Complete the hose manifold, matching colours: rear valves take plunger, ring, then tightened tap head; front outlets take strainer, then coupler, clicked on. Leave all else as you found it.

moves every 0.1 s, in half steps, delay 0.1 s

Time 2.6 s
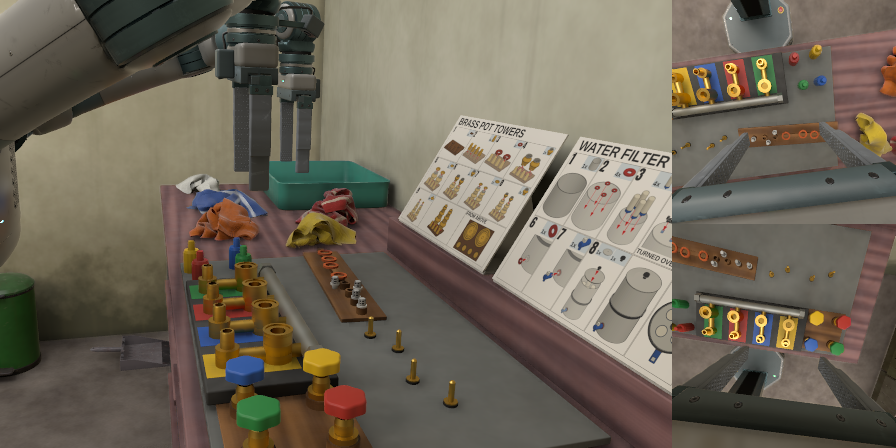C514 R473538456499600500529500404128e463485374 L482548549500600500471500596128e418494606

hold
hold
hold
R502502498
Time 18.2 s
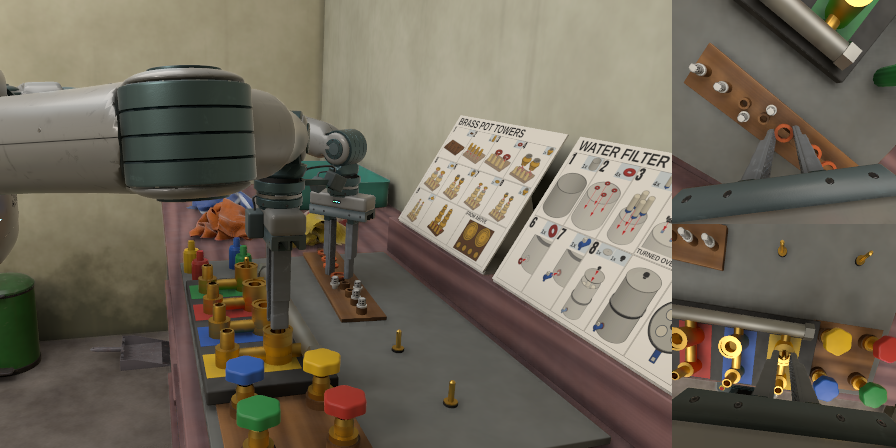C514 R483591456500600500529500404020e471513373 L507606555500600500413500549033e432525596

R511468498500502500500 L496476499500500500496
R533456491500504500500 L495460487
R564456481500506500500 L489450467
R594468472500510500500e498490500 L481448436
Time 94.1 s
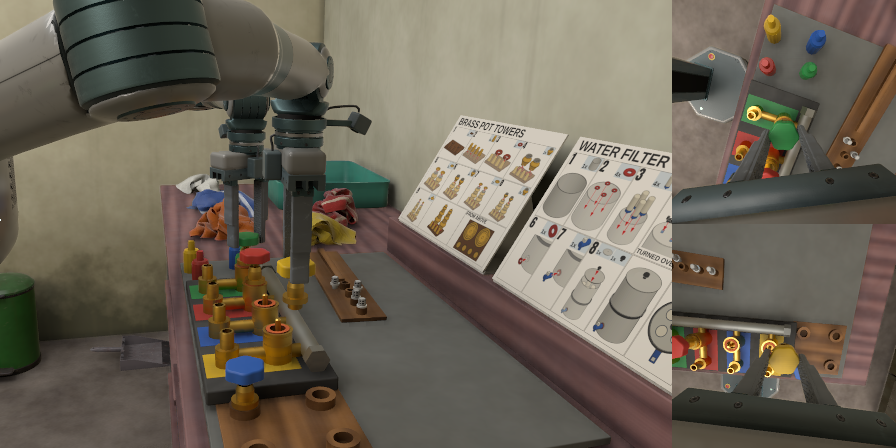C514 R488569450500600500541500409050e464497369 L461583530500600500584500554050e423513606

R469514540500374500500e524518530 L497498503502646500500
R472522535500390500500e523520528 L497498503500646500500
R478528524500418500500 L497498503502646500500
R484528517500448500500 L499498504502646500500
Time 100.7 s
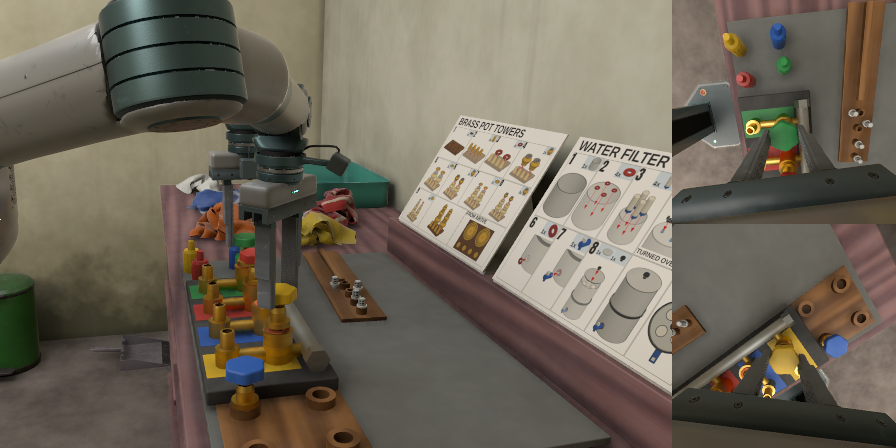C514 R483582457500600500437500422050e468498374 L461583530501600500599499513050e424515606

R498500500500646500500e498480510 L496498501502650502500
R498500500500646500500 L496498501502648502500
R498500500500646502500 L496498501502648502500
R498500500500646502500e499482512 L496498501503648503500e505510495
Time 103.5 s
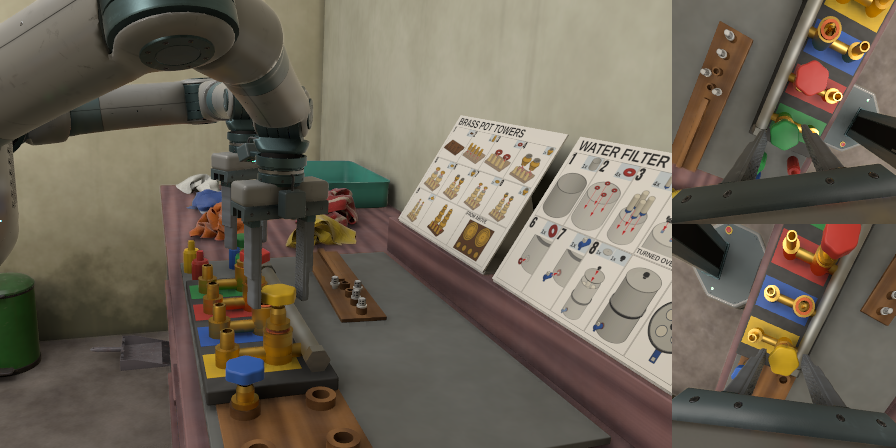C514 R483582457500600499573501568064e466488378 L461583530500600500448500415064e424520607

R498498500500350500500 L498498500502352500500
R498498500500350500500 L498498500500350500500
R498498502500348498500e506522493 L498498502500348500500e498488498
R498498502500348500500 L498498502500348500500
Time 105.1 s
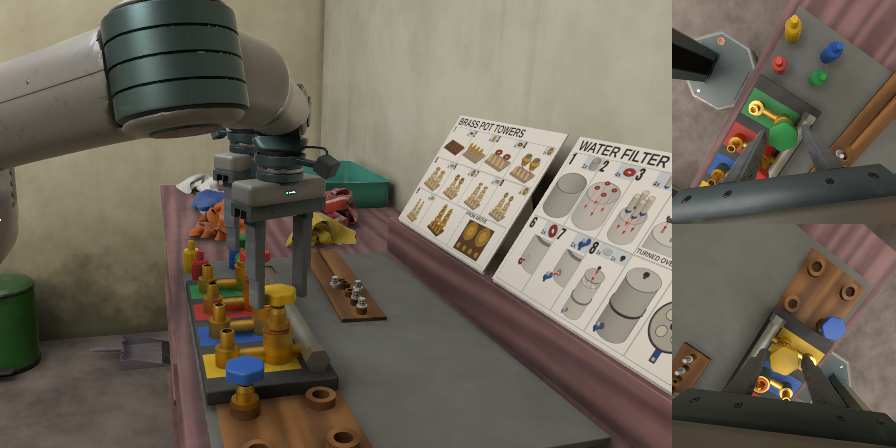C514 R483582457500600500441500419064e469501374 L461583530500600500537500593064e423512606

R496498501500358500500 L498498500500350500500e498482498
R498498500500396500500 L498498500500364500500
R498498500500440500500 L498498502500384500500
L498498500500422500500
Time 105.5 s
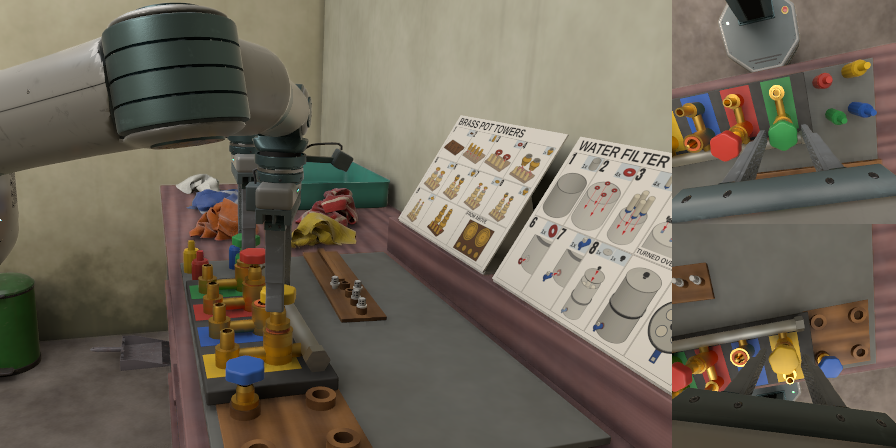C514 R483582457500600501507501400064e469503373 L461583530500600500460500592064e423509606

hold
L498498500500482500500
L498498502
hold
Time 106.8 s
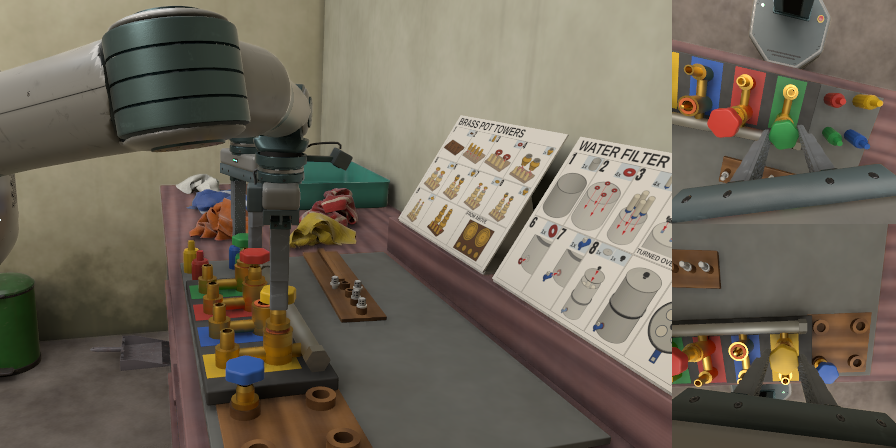C514 R483582457500600501504501400050e469503373 L462583530500600500445500584050e423509606

R498498500500616500500 L496500501500614500500
R498498500500636500500 L495500503500634500500
R498498500500646500500e500484510 L495500503500644500500
R498498500500650502500 L495500503500648500500
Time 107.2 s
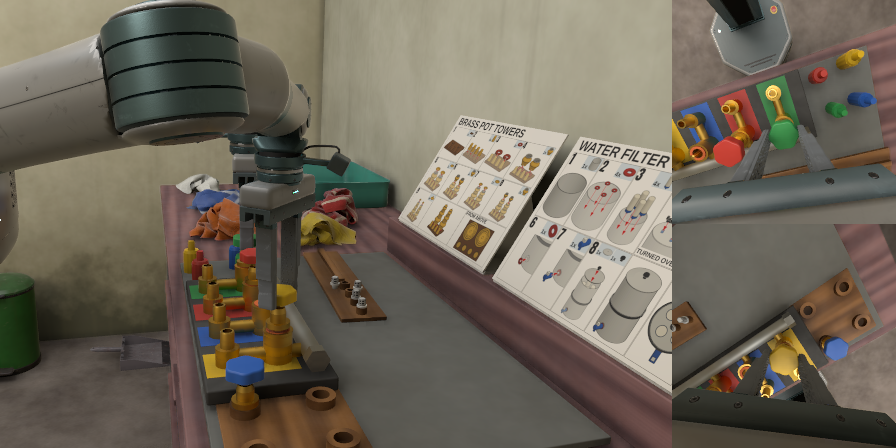C514 R483582457500600501441501420050e468501373 L462583530500600500508500600050e423511606

R498498500500652502500e498478510 L495500503500650500500e502518500
R498498500500654502500 L495502505500650502500
R498498500498654502500 L497502505502656502500
R498498500500652502500e501482515 L499502504502660500500
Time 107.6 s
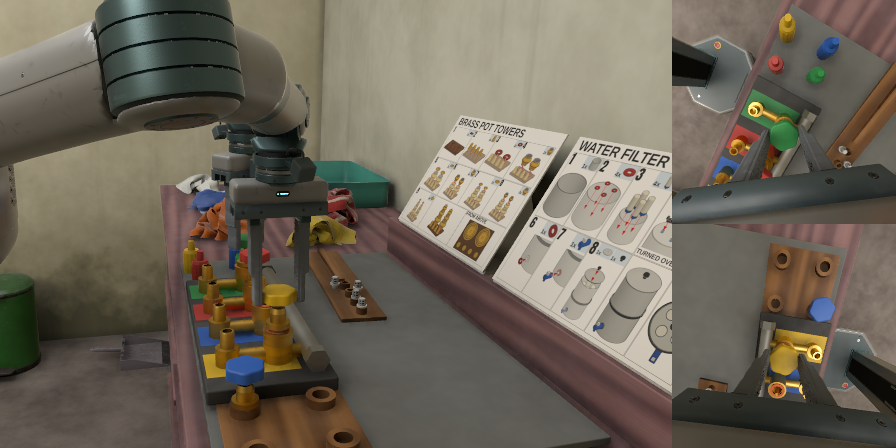C514 R483582457501600501400501490050e468498374 L461583530500600499575501566051e423514606

R498498500499652504500 L499502504500662498500
R498498500499652504500e499478512 L500502502500660498500e502514500
R498498500501652504500 L499502504500660498500
R498498500501650504500 L500502502500660500500
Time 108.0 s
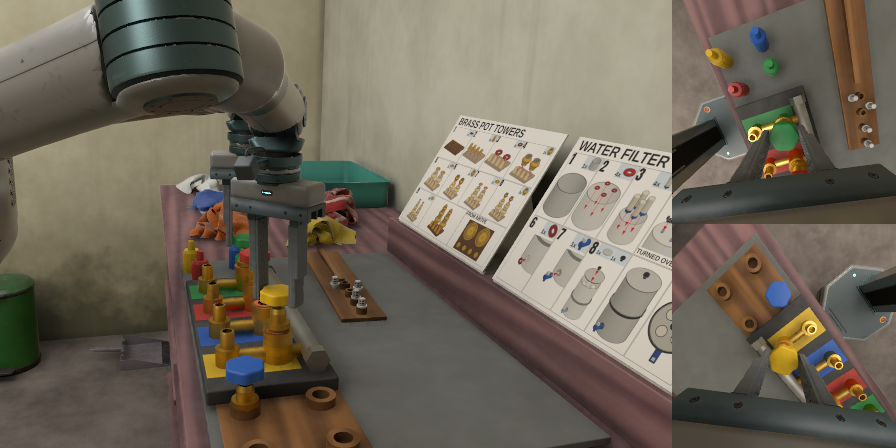C514 R483582457502600499426502567050e467494376 L461584531500600500600500491051e423516607

R498498502503650503500e498480510 L498502500500660500500
R498498500503652503500 L496502499500660500500
R498498502504652501500 L496502499500662500500e502514500
R498498500504652501500 L494504499500660500500
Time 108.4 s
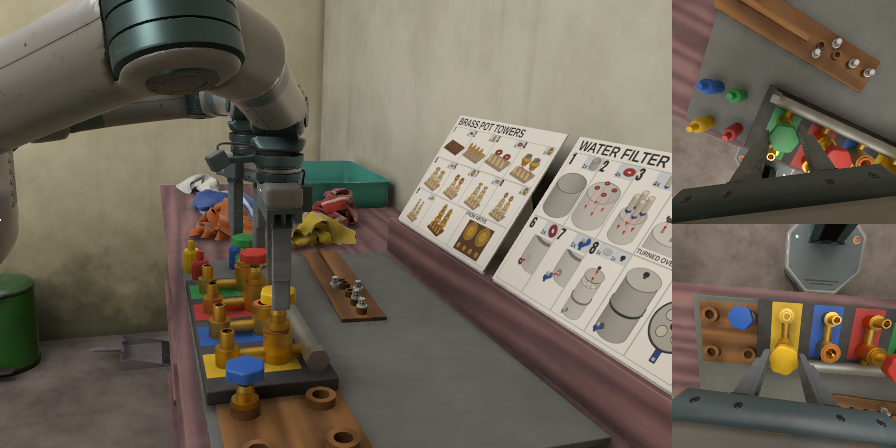C514 R483582457501600498499502600050e467491378 L462584531500600500562500421051e424518606

R498498500504652499500e493480505 L494504501500660500500
R498498500504652499500 L494504501500662500500
R498498500502648498500 L493504503500658500500e500510502
R498496500502628498500 L495502503500638500500
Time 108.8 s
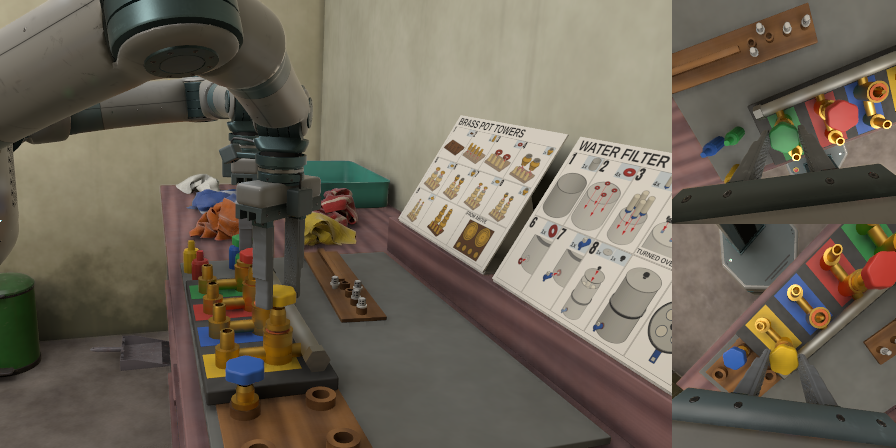C514 R483582457499600499573501568050e466487379 L462584530500600500485500401052e424520606

R498496500502602498500 L495502505500612500500
R498496500500566498500 L497502505502574500500
L497502505502546498500
R498496500500514498500
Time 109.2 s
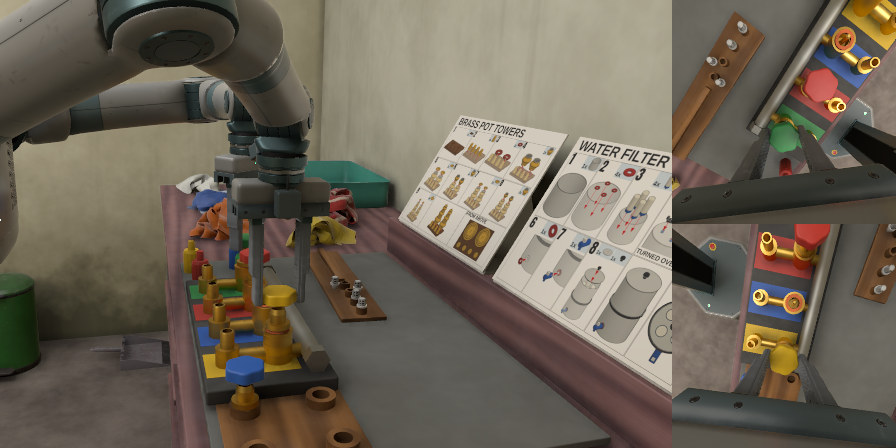C514 R483582457499600499596501529050e466486379 L462584530500600499444499417050e424520606

hold
hold
hold
L497502505502512500514
hold
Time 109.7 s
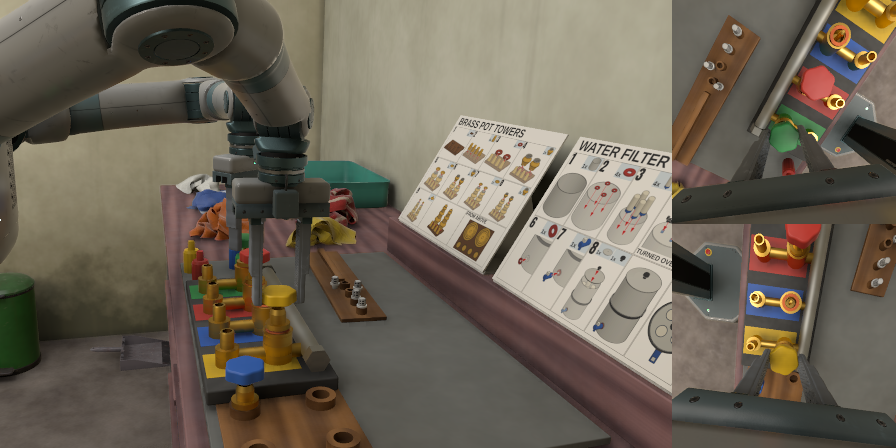C514 R483582457499600500596501527050e465485379 L462584530500600499442499418050e424521607

hold
hold
R498496500500492498514 L498494500
R498496500500454498500e502504500 L498480500
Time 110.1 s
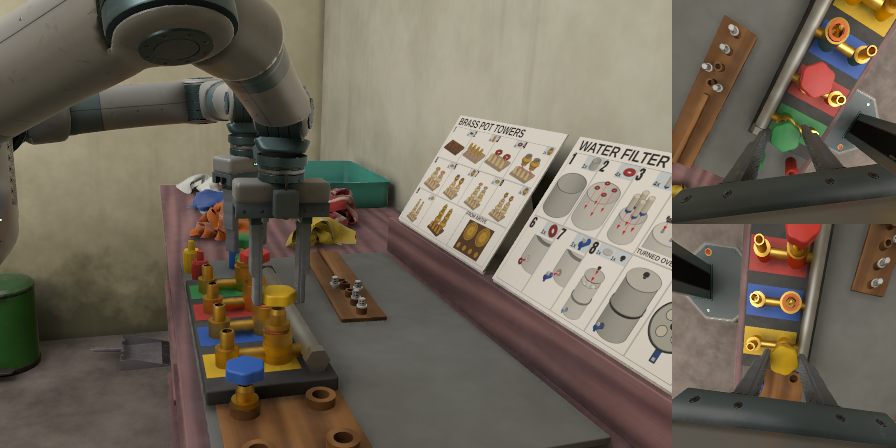C514 R483582457499600499596501527051e465485379 L461585531500600500439500421064e424521607

R498498500500410498500 L500464500500500500500
R498498502500374498500 L506450501500496500500
R498500502500358500500e510526494 L516444502500490500500
R498500500500352500500 L542452505500478500500
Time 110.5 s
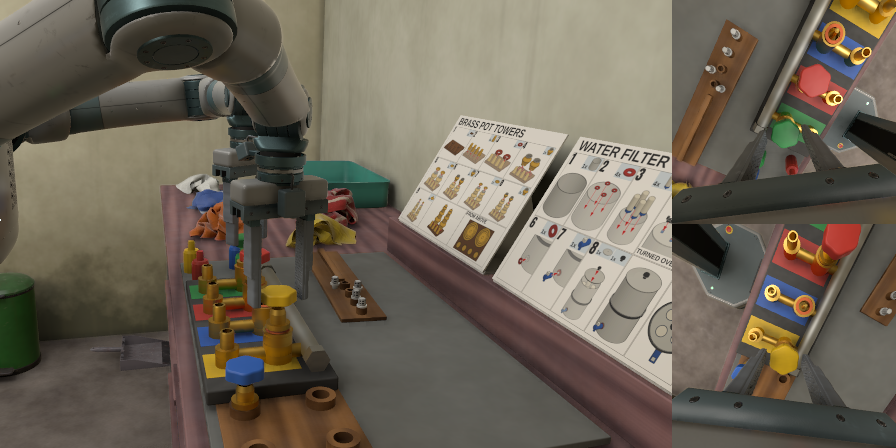C514 R483582457500600500573500568064e466488378 L462579531500600500439500421064e424517606

R498498500500350500500 L570466509500466500500
R498498500500348500500e507524495 L595488515500454500500
R498498502500348500500 L613506517500446498464
R500498502500348500500 L621528517500440498500
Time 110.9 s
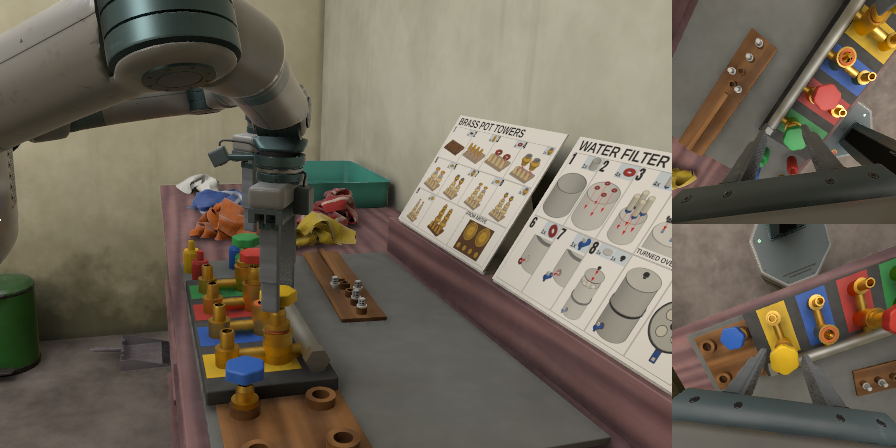C514 R483582456500600500499500600064e467492376 L473575532499600500455499411064e427515602

R498498502500348500500e507524495 L625544517500438498500e538522449
R498498502500348500500 L625558517500438498500
R498498500500348500500e505520495 L625566519501440496500
R498498500500350500500 L623570519501440496500
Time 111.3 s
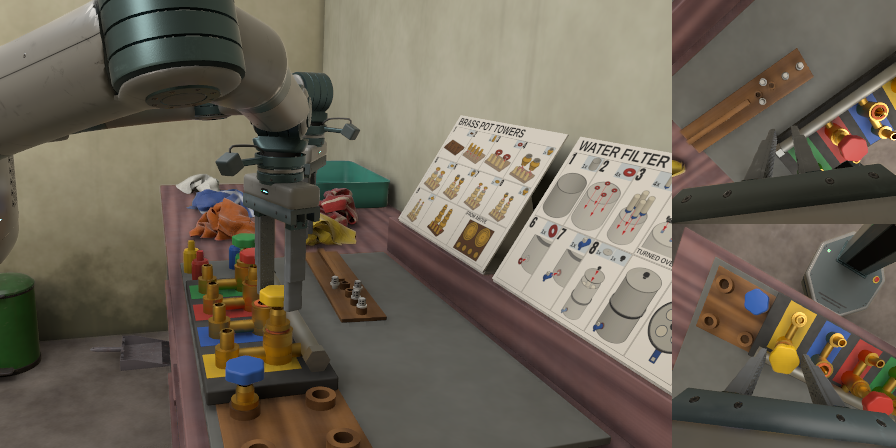C514 R483582457500600500425500566064e468495375 L493581535499600500487499401028e434519593

R498498502500350500500e505520497 L617570518501442496500
R498498502500348500500 L597566515500452498500
R496498501500348500500e505520497 L573558512501464496500
R496498501500348500500 L543546510501478496500
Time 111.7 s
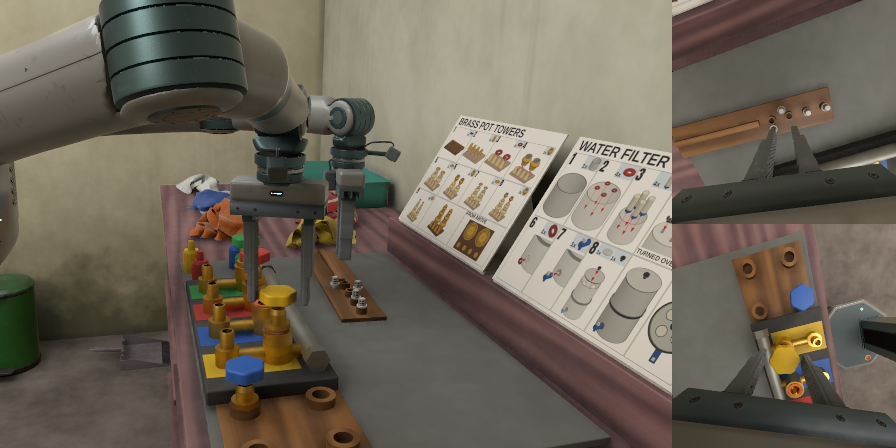C514 R483582456500600500401500490064e468499374 L511592538499600499517499401028e440526582

R496498501500348500500e506518501 L521530505501488496500
R496498501500348500500 L507516504
R498498502500348500500
R498498502500350500500e506516501
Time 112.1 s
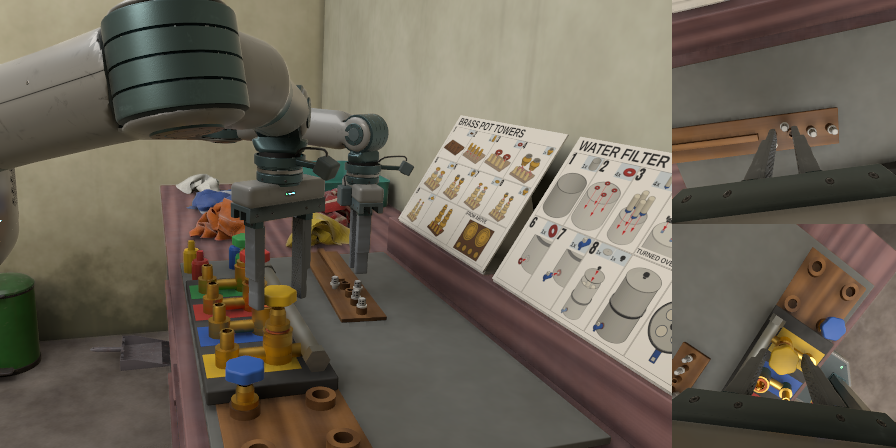C514 R483582457500600500441500419064e469502373 L516597538500600500524500403028e441528580

R498498502500358500500
R498498502500396500500
R498498502 L498498502
hold
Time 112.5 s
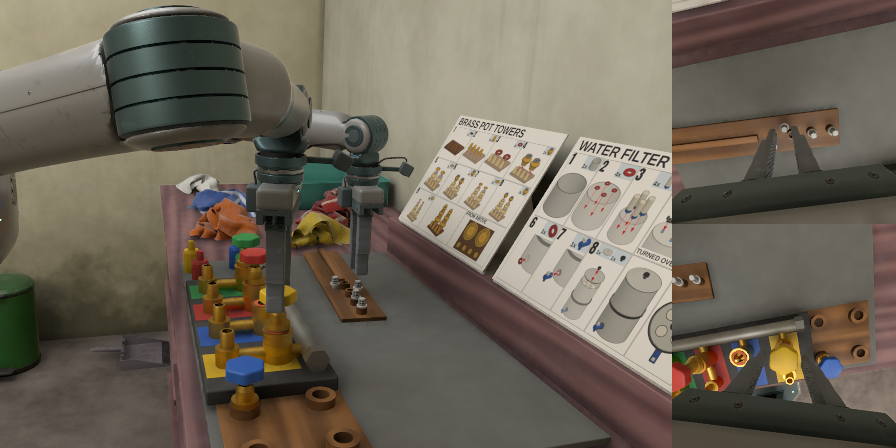C514 R483582457499600501508501400064e469504373 L516598538500600500524500403028e441528580

hold
hold
hold
R498498502498500500460
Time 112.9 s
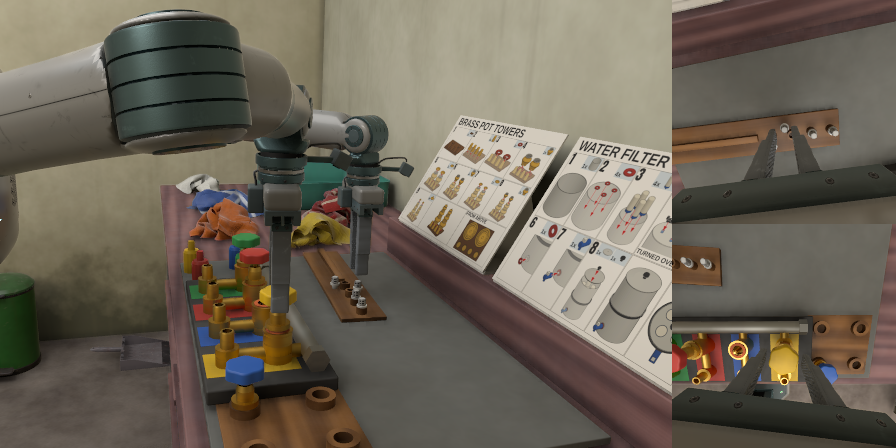C514 R483582457499600501514501401064e469504373 L516598538500600500524500403028e441528580

R498498502498500500460
R498498502500500500460
R498498500500500500490
R498498500500504500490 L498500502
R498498500500522500490 L498506500
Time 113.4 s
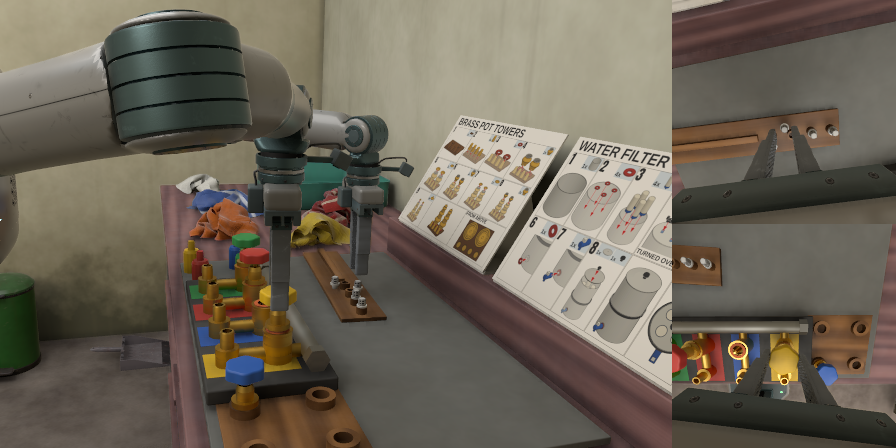C514 R483582457499600500514501401050e469504373 L516598538500600500524500403028e441528580

R498498500500548500500 L497514497
R498498500500586500500e499488506 L497528497
R498498502500616500500 L496538499
R498498502498638500500 L498536500
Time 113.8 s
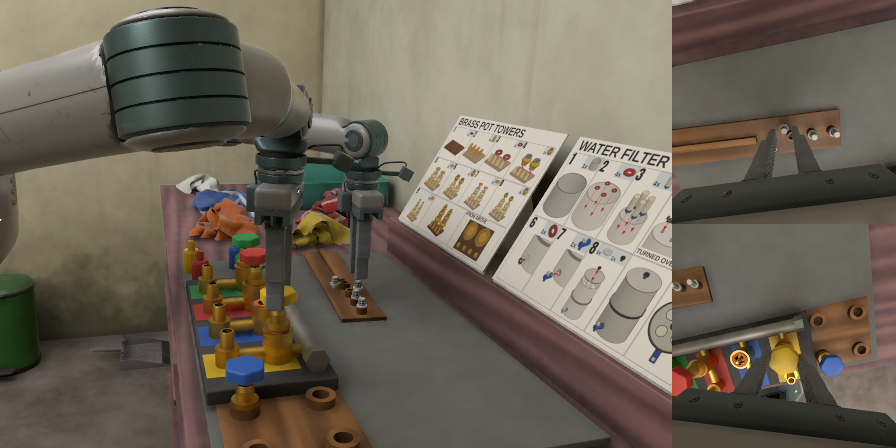C514 R483582457500600501476501403050e469502373 L516601538500600500524500403028e441530580

R498498502498646500500e500484508 L498526502
R498498502498650500500 L498514502
R498498500500650502500e500482510
R498498500500652502500
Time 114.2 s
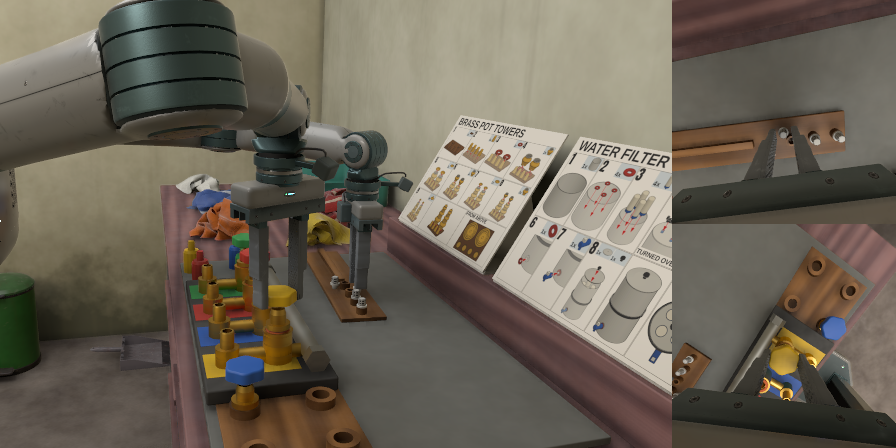C514 R483582457501600501413501451050e468500374 L516605538500600500524500403028e441532580

R498498500500652502500
R498498500500652502500e501480515
R498498502499650504500
R498498502501650504500
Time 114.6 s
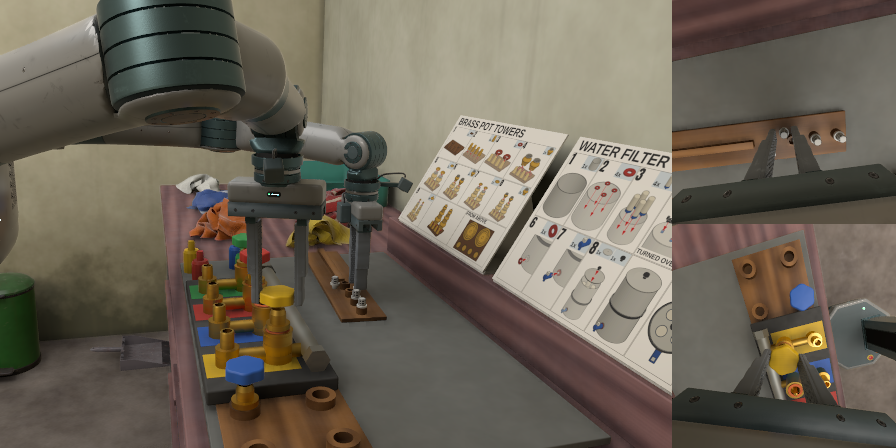C514 R483582457502600500405502531050e468496375 L516605538500600500524500403028e441532580

R498498502501652504500e500482510
R498498502503652503500
R498498502503652503500e496480507
R498498500504652501500
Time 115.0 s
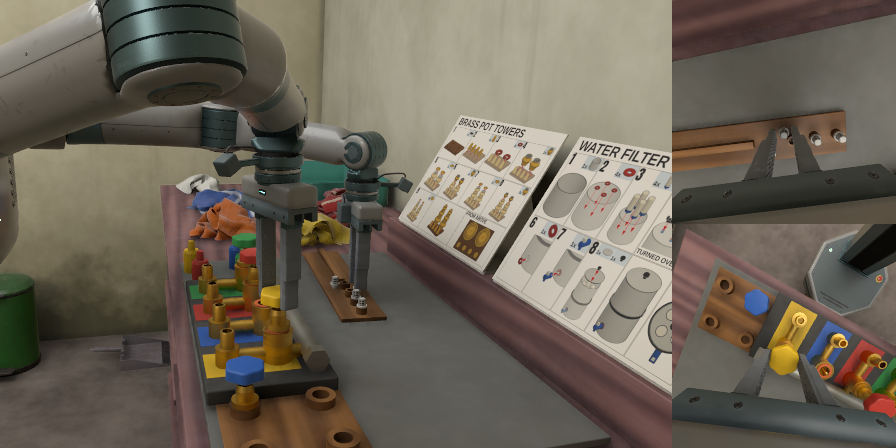C514 R483582457501600498459502591050e468493377 L516605538500600500524500403028e441532580

R500498500504652501500
R500498500504652499500e495482503
R500498500504650499500
R500498500504650499500e492476507
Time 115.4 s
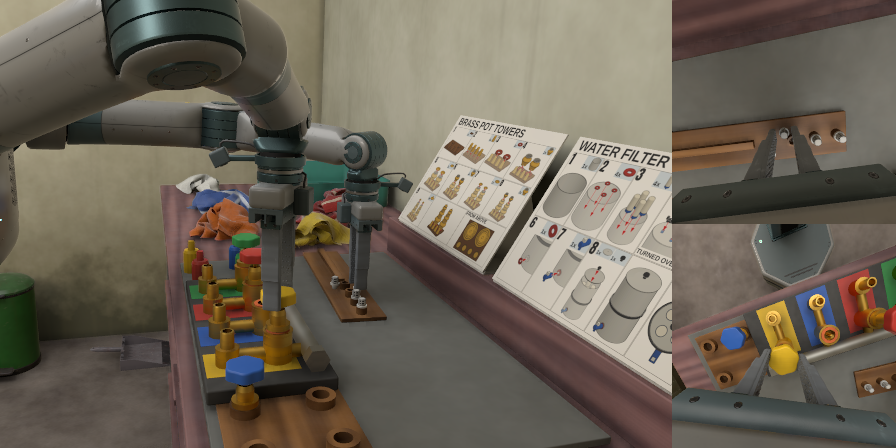C514 R483583457500600498540502592050e467489378 L516605538500600500524500403028e441532580

R498498500503648497500
R498498500503628497500
R498498500501602496500
R498498500500566498500
